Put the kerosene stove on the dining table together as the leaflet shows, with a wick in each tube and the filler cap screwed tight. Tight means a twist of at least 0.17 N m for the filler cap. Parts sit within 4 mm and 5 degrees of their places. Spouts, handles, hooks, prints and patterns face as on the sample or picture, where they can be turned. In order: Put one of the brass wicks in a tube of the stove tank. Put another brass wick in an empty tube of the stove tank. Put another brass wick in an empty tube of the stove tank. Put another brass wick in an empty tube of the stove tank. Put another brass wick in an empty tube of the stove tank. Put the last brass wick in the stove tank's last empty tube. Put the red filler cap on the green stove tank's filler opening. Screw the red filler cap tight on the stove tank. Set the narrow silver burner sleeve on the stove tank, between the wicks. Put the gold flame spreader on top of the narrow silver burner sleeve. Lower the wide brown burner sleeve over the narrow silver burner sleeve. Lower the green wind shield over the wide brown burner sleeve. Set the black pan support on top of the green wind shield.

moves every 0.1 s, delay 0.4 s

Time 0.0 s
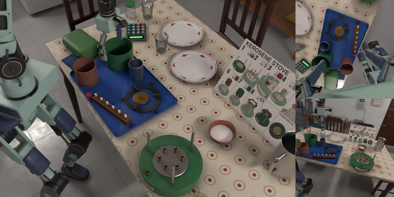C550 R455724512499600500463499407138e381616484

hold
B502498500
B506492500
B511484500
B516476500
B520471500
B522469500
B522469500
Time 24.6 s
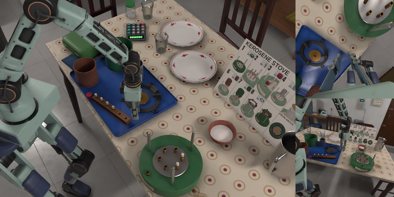C550 R476764460500600500494500400029e417629455

R466521534501500500500
R472524527
R484523516
R494518507
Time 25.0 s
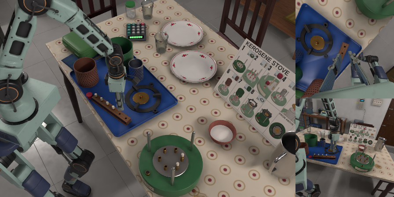C550 R459769476500600499494499400029e411627462

R499509502
hold
hold
R500509499
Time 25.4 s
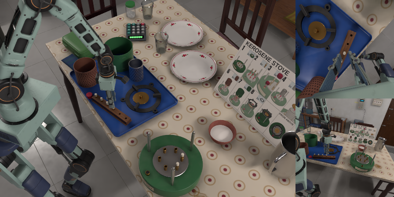C550 R451779484500600500494500400029e414630469

R500518499
R500519500
R500514500
R500507500
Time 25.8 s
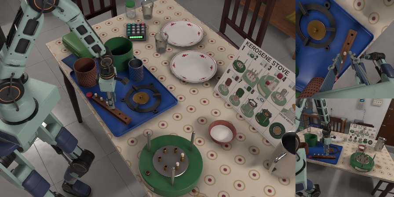C550 R451781484500600500494500400029e416632469

hold
hold
R500500500500500500478
hold
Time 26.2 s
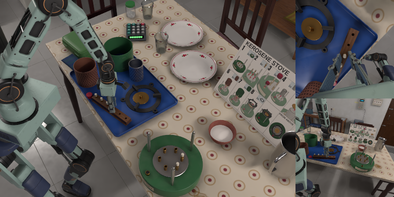C550 R451787484500600500494500400029e420635471

hold
hold
hold
hold
R500498500
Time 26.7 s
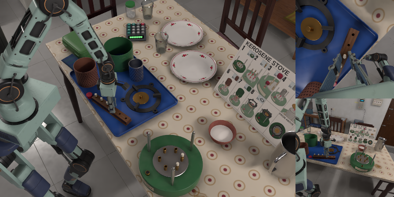C550 R451787484500600500494500400017e420636471

R500490500
R500479500
R502468497
R505460492500501500500
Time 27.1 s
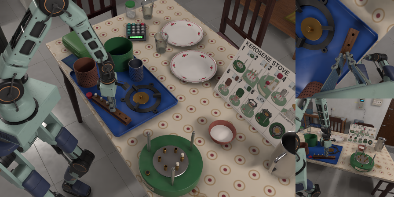C550 R451787484500600500494500400012e420636471

R511459483e475480483
R517461475500502501500e480485482
R521464470e486489480
R524466466499501500500e489492480
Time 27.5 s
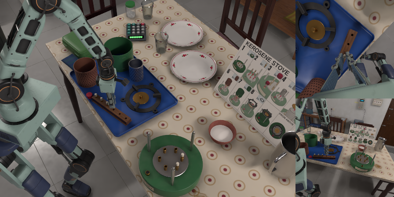C550 R452779484500600500494500400011e414630468

R525469465499501500500
R526471463
R526474463499501500500
R527476461
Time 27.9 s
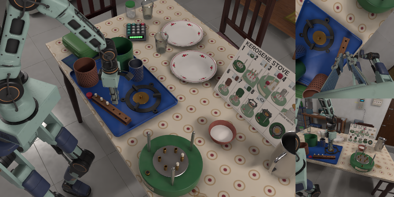C550 R459760472500600501491501400011e404622457

R527478461500501500500
R529479459500502500500
R529482459
R529485459
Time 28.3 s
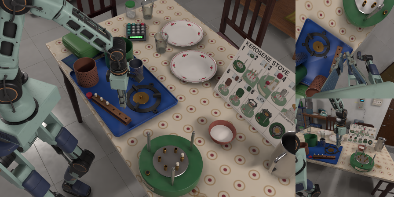C550 R471747457500600500490500401011e404621451

R529488459499501499500
R530490457
R530496457500501499500
R530502457500501500500
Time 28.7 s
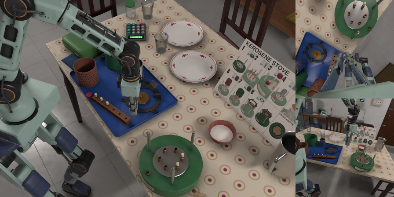C550 R482739441499600501488501401011e408623447

R529510459499502500500
R528519460
R523530467
R519539474500501499500
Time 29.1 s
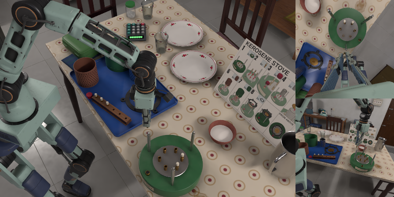C550 R496736421499600501487501401011e421630440

R513545484
R507546491499501499500e518521497
R503537496499501499500
R501525499
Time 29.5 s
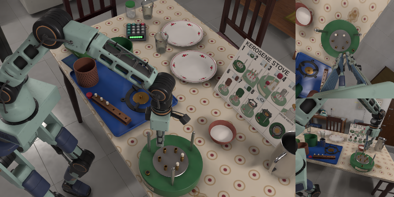C550 R506743406499600500485500401011e431639434

R500512501
hold
hold
hold
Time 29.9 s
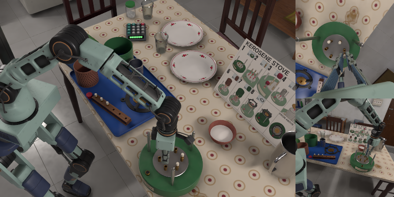C550 R510762401499600500484500401011e439649431

R500504500
R500509501
R500512501
R500513500
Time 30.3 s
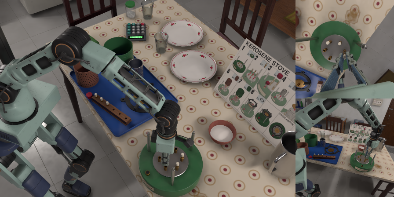C550 R510765401500600500483500401011e440651430

R500514500
R500516500
R500513500
hold
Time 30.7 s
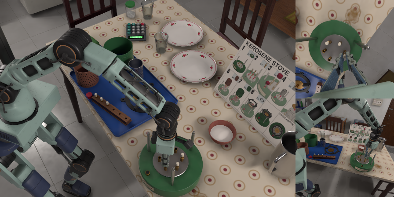C550 R510768402500600500483500401011e441652430

hold
hold
R501501500
hold
